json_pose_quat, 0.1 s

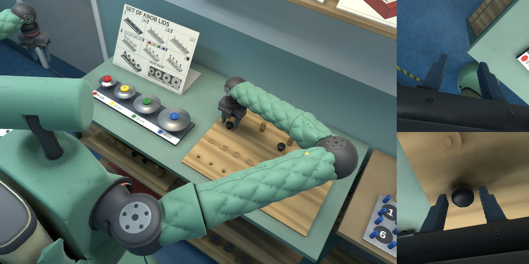R 731 -140 38, 0 0 -100, 0 -100 0, 49. L 450 665 181, 0 0 -100, 48 -88 0, 48. Base. Camera -149 -531 1124, 54 34 -77, 57 -82 4
{"right": {"position": [0.731, -0.140, 0.038], "rotation": [0.000, 1.000, -0.002, -0.001], "gripper": 0.049}, "left": {"position": [0.450, 0.665, 0.181], "rotation": [0.000, 0.969, 0.247, 0.000], "gripper": 0.048}, "base": [0.000, 0.000, 0.000]}

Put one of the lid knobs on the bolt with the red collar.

{"right": {"position": [0.732, -0.140, 0.027]}}
